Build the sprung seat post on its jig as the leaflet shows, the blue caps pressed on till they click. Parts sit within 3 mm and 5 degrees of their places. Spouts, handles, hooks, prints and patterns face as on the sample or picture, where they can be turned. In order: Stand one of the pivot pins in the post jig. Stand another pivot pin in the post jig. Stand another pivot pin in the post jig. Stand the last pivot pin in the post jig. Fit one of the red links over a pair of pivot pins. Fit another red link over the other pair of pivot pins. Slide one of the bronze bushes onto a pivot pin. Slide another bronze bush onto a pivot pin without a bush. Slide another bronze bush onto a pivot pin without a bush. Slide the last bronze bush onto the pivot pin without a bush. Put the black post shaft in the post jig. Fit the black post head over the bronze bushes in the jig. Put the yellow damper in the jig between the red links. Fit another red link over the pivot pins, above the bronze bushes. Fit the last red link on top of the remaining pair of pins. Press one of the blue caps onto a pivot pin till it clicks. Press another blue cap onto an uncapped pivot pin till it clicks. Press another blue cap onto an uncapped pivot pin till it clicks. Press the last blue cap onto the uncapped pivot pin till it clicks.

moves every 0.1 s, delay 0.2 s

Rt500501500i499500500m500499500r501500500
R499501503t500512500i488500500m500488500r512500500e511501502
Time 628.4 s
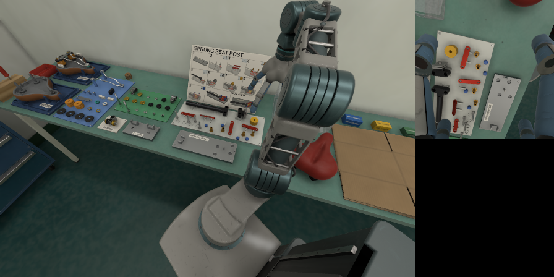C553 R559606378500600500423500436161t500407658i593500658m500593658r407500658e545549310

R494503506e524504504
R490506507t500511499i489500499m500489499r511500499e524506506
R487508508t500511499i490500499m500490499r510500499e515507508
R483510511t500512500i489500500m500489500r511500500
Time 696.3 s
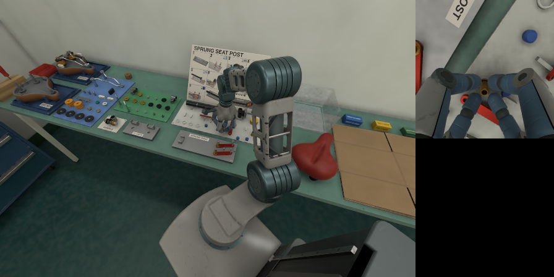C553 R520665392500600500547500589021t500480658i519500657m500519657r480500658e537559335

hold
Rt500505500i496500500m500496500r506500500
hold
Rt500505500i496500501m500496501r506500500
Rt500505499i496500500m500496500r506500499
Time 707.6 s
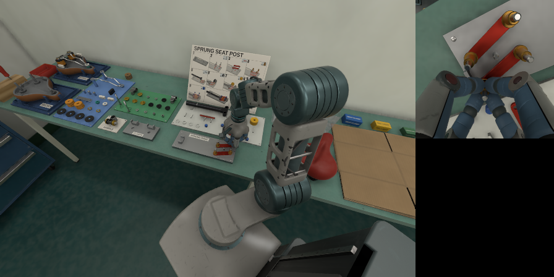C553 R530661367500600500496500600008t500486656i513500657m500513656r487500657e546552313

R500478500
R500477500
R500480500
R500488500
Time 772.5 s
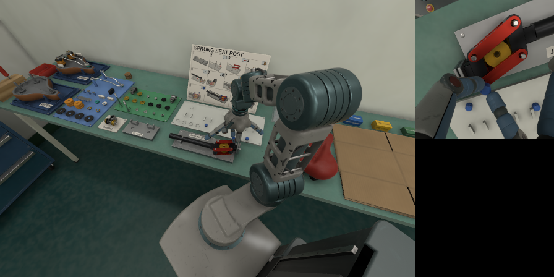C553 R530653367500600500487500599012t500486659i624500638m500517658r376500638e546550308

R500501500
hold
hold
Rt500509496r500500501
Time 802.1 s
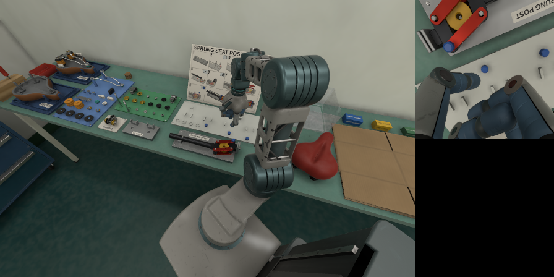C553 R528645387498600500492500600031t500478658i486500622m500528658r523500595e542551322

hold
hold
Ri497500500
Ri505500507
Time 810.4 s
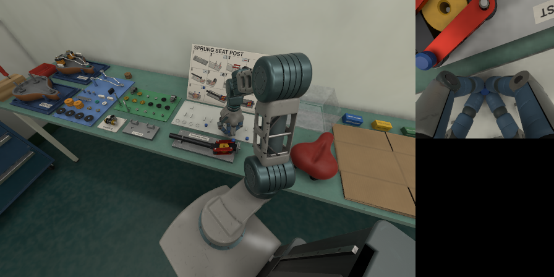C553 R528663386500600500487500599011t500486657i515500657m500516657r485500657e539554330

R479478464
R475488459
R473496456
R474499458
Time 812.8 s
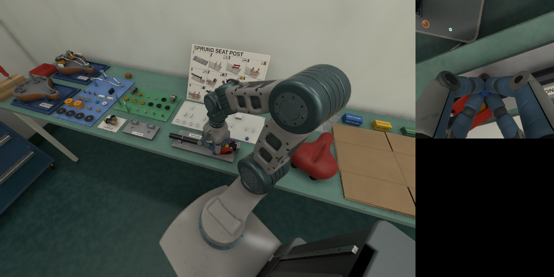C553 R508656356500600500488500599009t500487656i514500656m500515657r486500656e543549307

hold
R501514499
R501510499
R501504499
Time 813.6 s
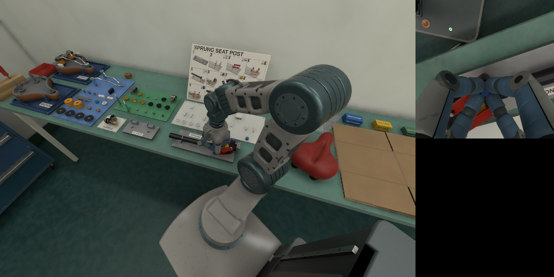C553 R509655355500600500487500599009t500487656i514500656m500515657r486500656e543549306

R500499500
Rt500521487i467500475m500466475r532500476
Rt500518489i472500479m500473479r528500479
Rt500519488i471500477m500472478r529500478
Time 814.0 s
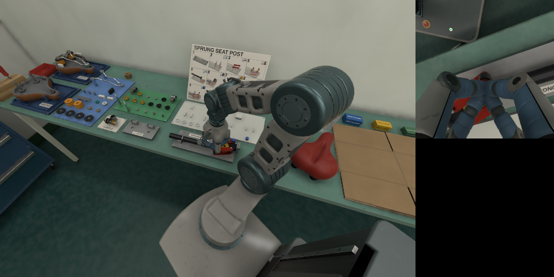C553 R509654356500600500488500599000t500491654i509500654m500508654r491500654e544549306

R500500500500500500500t500492504i502500504m500507504r493500504
hold
Rt500495503i503500502m500504502r496500502
Rt500503499i496500497m500495498r505500498
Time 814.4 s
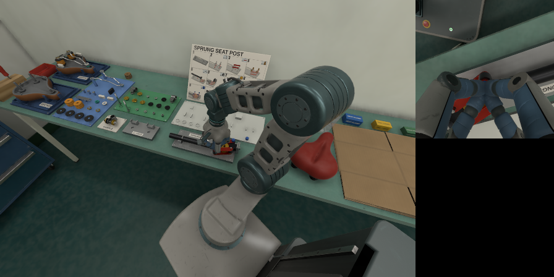C553 R509653355500600500488500599001t500490654i510500655m500510654r490500655e544549306

Rt500505498i495500497m500493497r507500497
R500500500
hold
hold
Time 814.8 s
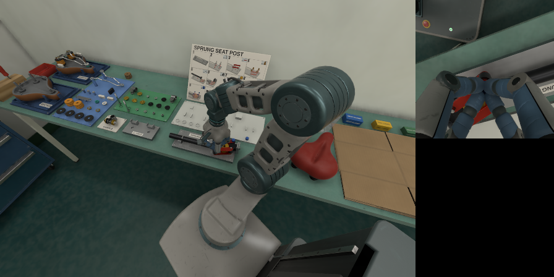C553 R509653355500600500488500599006t500487656i511500656m500512656r488500656e544549306

Rt500503499
hold
Rt500500499i499500499m500498499r501500499
Rt500494500i506500500m500505500r495500500
Rt500491501i511500501m500509501r491500501
Rm500509501r490500501
Ri507500501r494500501
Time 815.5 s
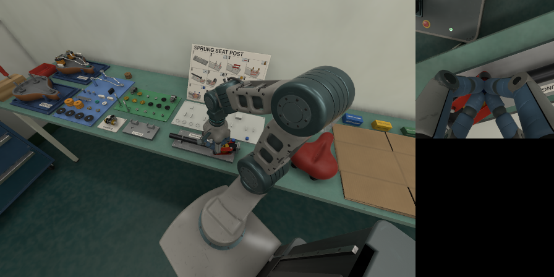C553 R509653355500600500488500599011t500484656i513500656m500514656r486500656e544549306

R501498501r497500501
R505490502
R512482505
R527486514
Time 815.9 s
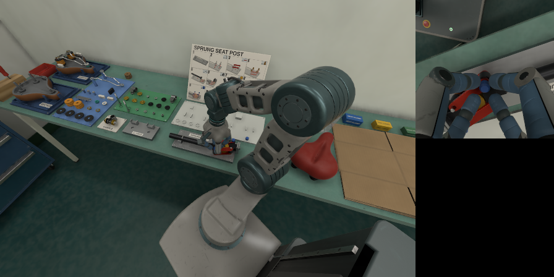C553 R509653355500600500488500599025t500478657i522500657m500522657r478500657e544549305

R541494523
R549499527
R551500527e503500512
R550500527e506501517
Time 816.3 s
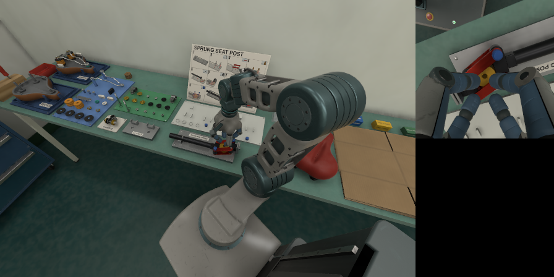C553 R525648364500600500487500599025t500478657i522500657m500522657r478500658e545549303

R549500527e506503519
R542500524
R532500518
R518500510
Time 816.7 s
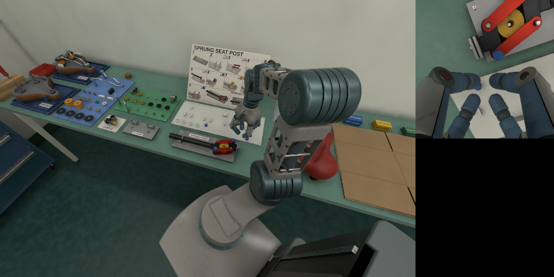C553 R543648374499600500488500599025t500478657i522500657m500522657r478500658e547550309

hold
hold
hold
hold
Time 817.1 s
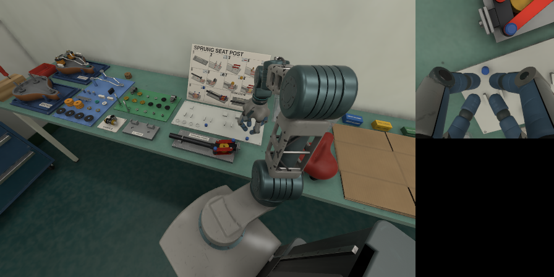C553 R550648377500600500487500599025t500478657i522500657m500522657r478500658e549550313

R500513500
R500525500
R500534500
R500535500
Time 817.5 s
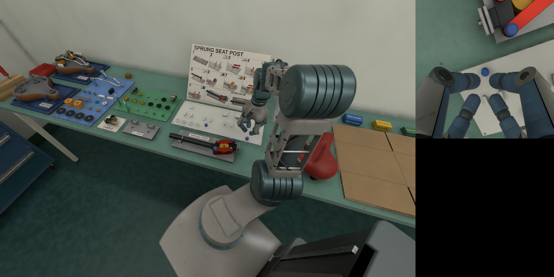C553 R550653378500600500488500599025t500478657i522500657m500522657r478500658e549551315

R500528500
R500518500
R499508499
hold
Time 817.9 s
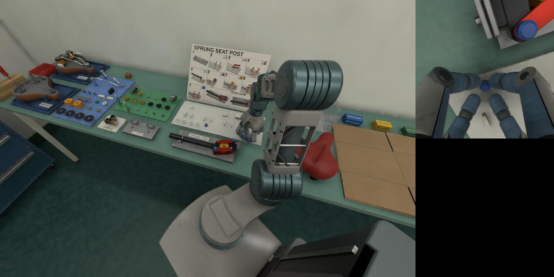C553 R550665378500600500488500599025t500478657i522500657m500522657r478500658e549553323

R500500500
hold
Rt500504500i495500500m500495500r505500500
hold
Rt500505500i495500500m500495500r505500500
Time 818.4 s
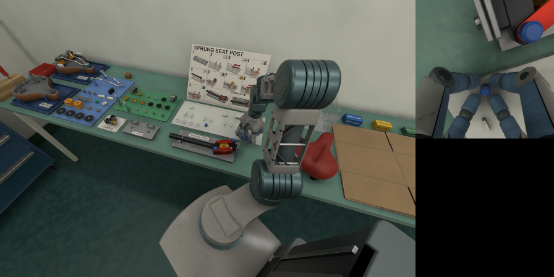C553 R550666377500600500488500599025t500478657i522500657m500522657r478500658e548553323

Rt500505500i495500500m500495500r505500500
Rt500505500i495500500m500495500r505500500
Rt500501500i495500500m500499500r503500500
Rt500502498i496500497m500496497r505500497
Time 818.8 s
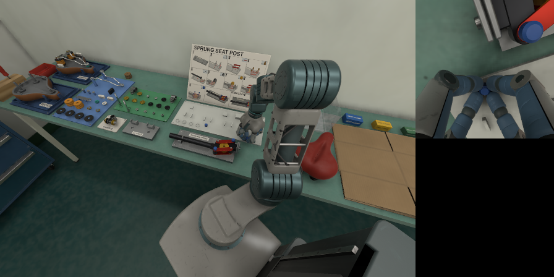C553 R550666377500600500488500599013t500484658i516500658m500516658r483500658e548553323

Rt500505497i492500495m500491495r509500495
R500498500t500506497i491500495m500490495r510500495
R498486500m500491496r509500495
R494474499m500492496
R482466495
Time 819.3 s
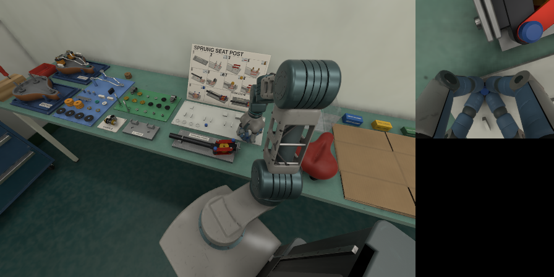C553 R550665377500600500488500599011t500485657i515500657m500515657r485500658e548553322

R470465491
R458474487499500500500
R451486485
R448495484
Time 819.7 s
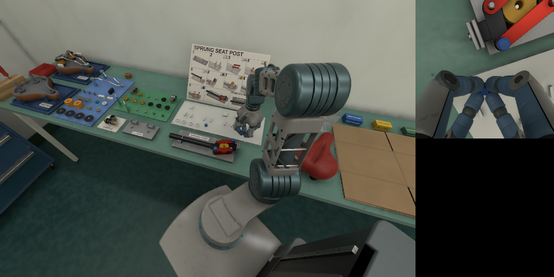C553 R540651375500600501488499599011t500485657i515500657m500515657r485500657e545550311

R449500484
R456503487
R466505490
R482504494
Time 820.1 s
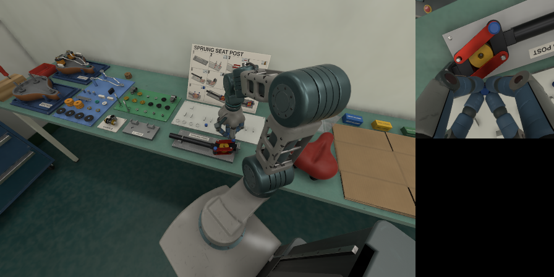C553 R519649368501600500488500599011t500485657i515500657m500515657r485500657e542549310

R494501498
R500500500
hold
R501501500
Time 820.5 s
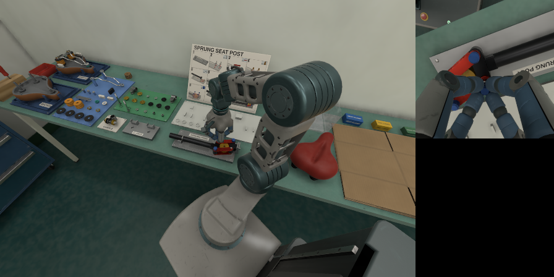C553 R512650366500600500488500599011t500485657i515500657m500515657r485500657e540549310

R501504500
R501508500
R501509500
R500508500
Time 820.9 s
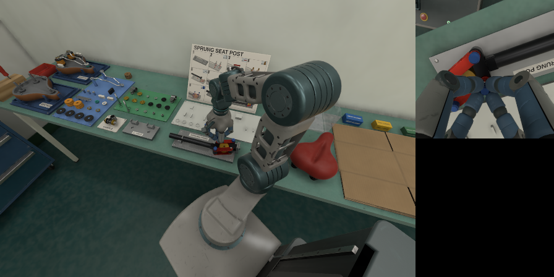C553 R512651366500600500488500599011t500485657i515500657m500515657r485500657e540549311

R500505500
hold
hold
hold
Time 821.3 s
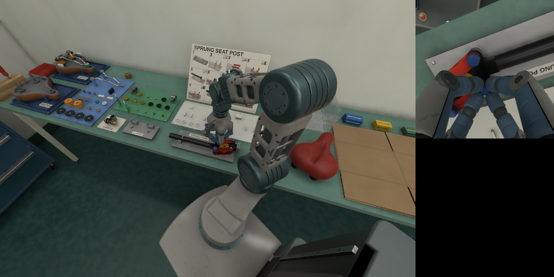C553 R512654366500600500488500599011t500485657i515500657m500515657r485500657e539549312

R500504500t500511494i482500489m500483490r518500490
R500508500t500519488i469500479m500470480r530500480
R500510500t500524484i463500471m500464473r537500472
R501513500
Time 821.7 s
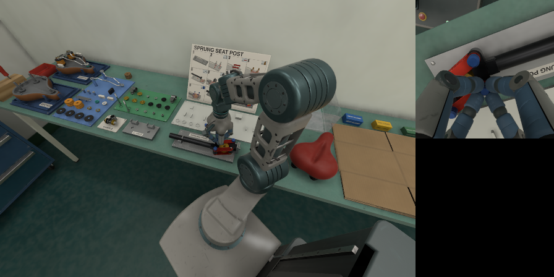C553 R512655366500600500488500599010t500486656i514500657m500515657r485500657e539549313

R501514500i464500472m500464472e500503508
R500515499
hold
hold
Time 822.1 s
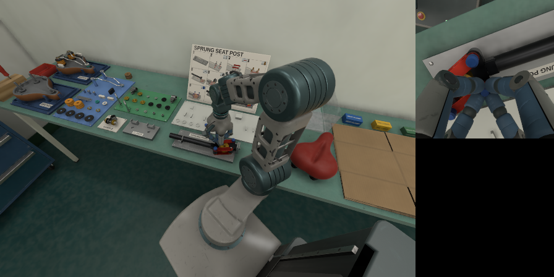C553 R512655367500600501488499599009t500486656i514500656m500514656r486500656e539549314

R501510499
R501504499
R501500499
R501498499
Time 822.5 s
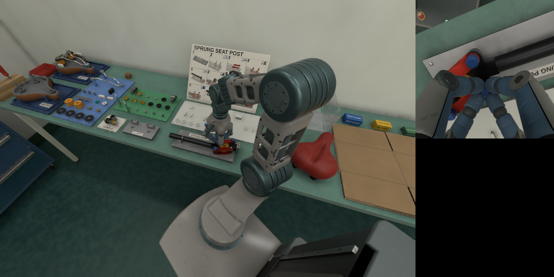C553 R512655366500600500488500599009t500486656i514500656m500514656r486500656e540550313

R500499500
R500503500t500515491i473500480m500474481r527500480
Rt500512493i477500485m500479486r523500485
Rt500495503i502500501m500503502r498500501
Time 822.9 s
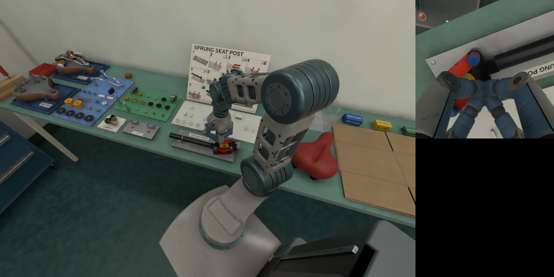C553 R512654366500600500488500599000t500491653i510500654m500509653r490500654e540549313

R500500500t500497502i498500499m500500501r502500499
Ri498500499r502500499
Rm500498499
Rr504500498
R500500500i496500498
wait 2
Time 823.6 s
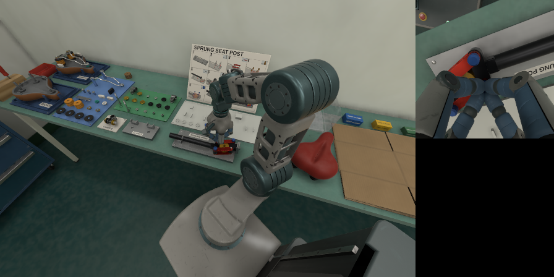C553 R513653366500600500488500599004t500488655i512500655m500511655r488500655e540549312

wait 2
Rt500499501i498500499m500499500r502500499
Rt500495502i503500501m500504501r497500501
Rt500491502i508500502m500509502r492500502
Rt500491502i509500502m500510502r491500502
Ri508500501
hold
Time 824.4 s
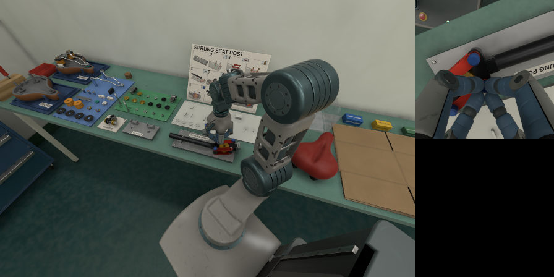C553 R512653366500600500488500599016t500482657i516500657m500517656r484500657e540549312

Ri502500500r498500500
hold
R499495501
R498486503
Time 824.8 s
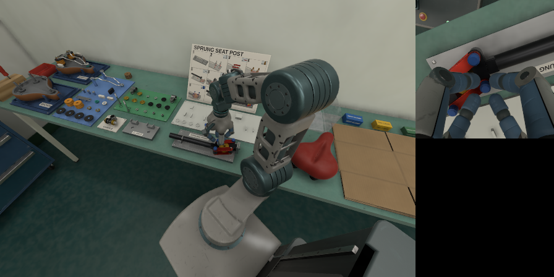C553 R512653366500600500488500599025t500478658i522500657m500522657r478500658e540549312

R494484515
R488489530
R483496541
R482499544
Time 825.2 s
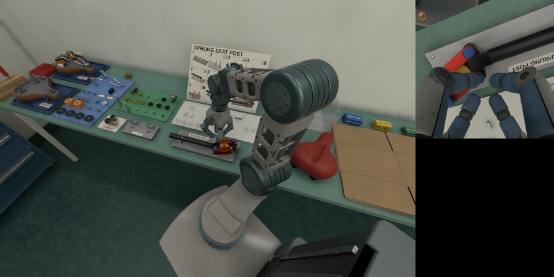C553 R511648371500600500488500599025t500478658i522500657m500522657r478500658e540549313

R482500544
R482500544
R483501539
R487501531
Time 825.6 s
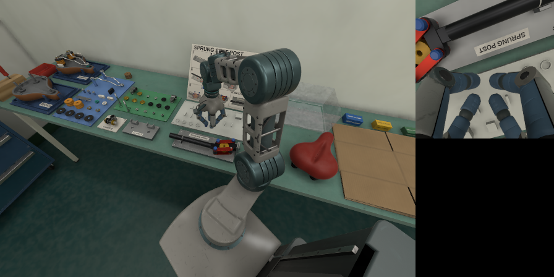C553 R503648389500600499488501599025t500478658i522500657m500522657r478500658e531552328

R492500520
hold
hold
hold
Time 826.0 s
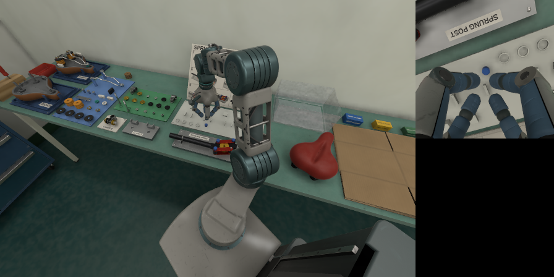C553 R498648401500600499488501599025t500478658i522500657m500522657r478500658e524555340

hold
R499512500
R499525500
R499534500
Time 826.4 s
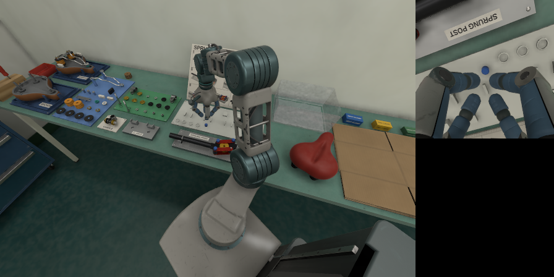C553 R498648401500600500488500599025t500478658i522500657m500522657r478500658e524555339

R500535500e497510512
R500528499
R500518500
R499508500
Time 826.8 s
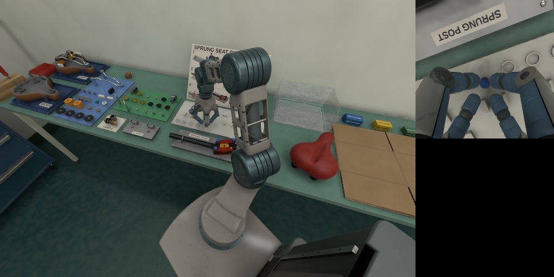C553 R498663400500600499488501599025t500478658i522500657m500522657r478500658e522559345

R500503500
hold
hold
R500499500
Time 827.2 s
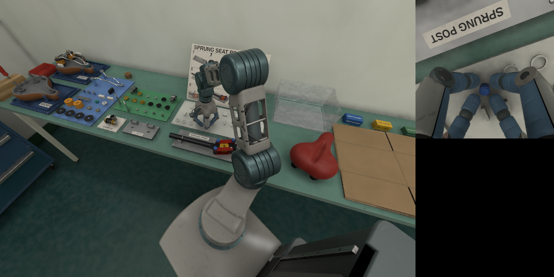C553 R498665401500600500488500599025t500478658i522500657m500522657r478500658e522560346

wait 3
Rt500506500i496500500m500495500r505500500
hold
Rt500506500i495500500m500495500r505500500
Rt500506500i495500500m500495500r505500500
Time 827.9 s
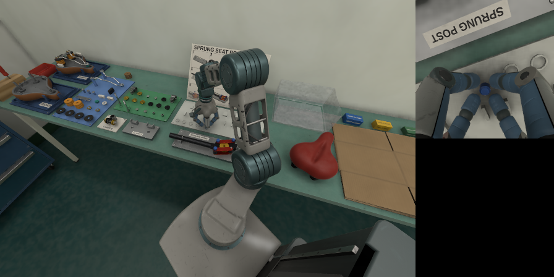C553 R498665401500600500488500599020t500481658i521500657m500520657r480500658e522560346

Rt500506500i495500500m500495500r505500500
Rt500501499i495500500m500500499r505500500
Rt500504498i497500499m500496498r504500498
Rt500507496i493500496m500491495r508500495
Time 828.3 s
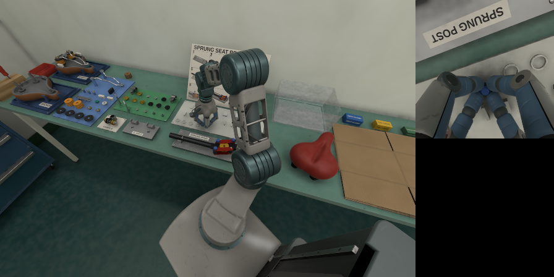C553 R498665401500600500488500599013t500485659i516500658m500517658r484500658e522560346

Rt500508496i491500494m500488494r510500494
Ri491500495m500489495
R501493499500503500500
R502480496500507500500
R507469488500511500500
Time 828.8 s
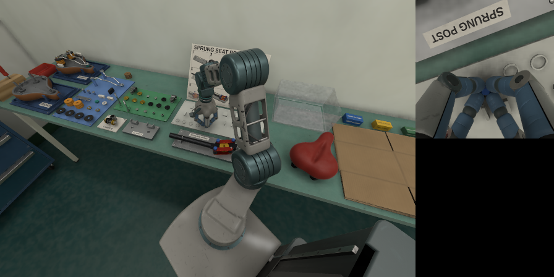C553 R498664400500600500489500599011t500487657i515500657m500516657r485500657e522559345

R515465476500515500500
R523470465500518500500
R527480458500518500500
R529490455499518500500
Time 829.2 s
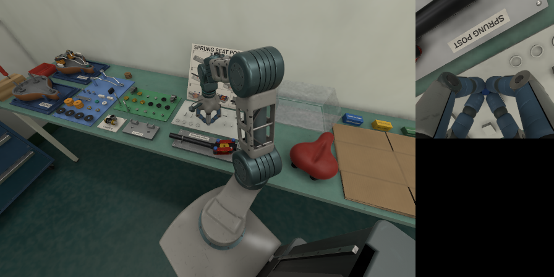C553 R504651391500600501510499600011t500487657i515500657m500516657r485500657e529553332

R530496453499518500500
R531500452499518500500
R531501452499518500500
R528502457499517500500e524500460
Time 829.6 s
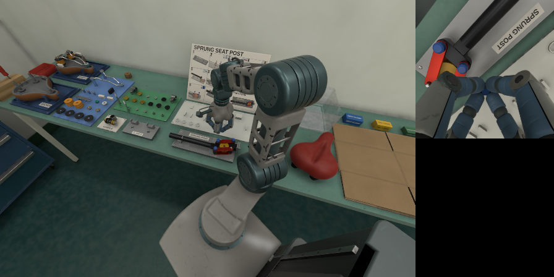C553 R516648372500600501536499593011t500487657i515500657m500516657r485500657e540549312

R522504465499514500500e520500469
R515504477499509500500e513500481
R506503490499504500500
hold
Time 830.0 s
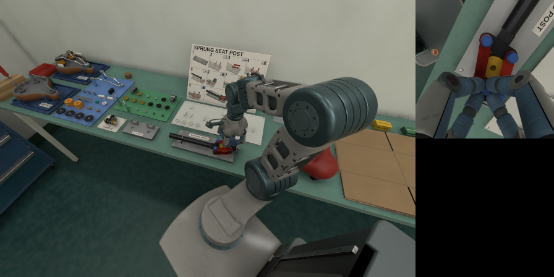C553 R525650358500600501553499585011t500487657i515500657m500516657r485500657e547549299

hold
hold
R500504500
R500508499
